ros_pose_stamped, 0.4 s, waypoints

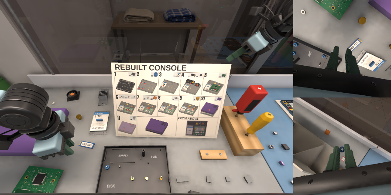R 633 -337 246, 36 35 -87, 71 -71 1, 13. L 323 243 112, 0 0 -100, 96 28 0, 17. Base. Head 0 47. Camera 160 0 524, 68 0 -74, 0 -100 0
right_pose: {position: {x: 0.6330, y: -0.3370, z: 0.2456}, orientation: {x: -0.892, y: -0.370, z: -0.241, w: 0.096}}
right_gripper: {position: 0.0128}
left_pose: {position: {x: 0.3232, y: 0.2431, z: 0.1117}, orientation: {x: -0.599, y: -0.801, z: 0.000, w: 0.002}}
left_gripper: {position: 0.0170}
base: {forward: 0.0000, left: 0.0000, turn_left: 0.000}
head: {pan: 0.001, tilt: 0.829}

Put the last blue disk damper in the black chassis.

right_pose: {position: {x: 0.5618, y: -0.2466, z: 0.2854}, orientation: {x: -0.892, y: -0.372, z: -0.238, w: 0.100}}
right_gripper: {position: 0.0000}
left_pose: {position: {x: 0.3230, y: 0.2434, z: 0.1119}, orientation: {x: -0.599, y: -0.801, z: 0.000, w: 0.002}}
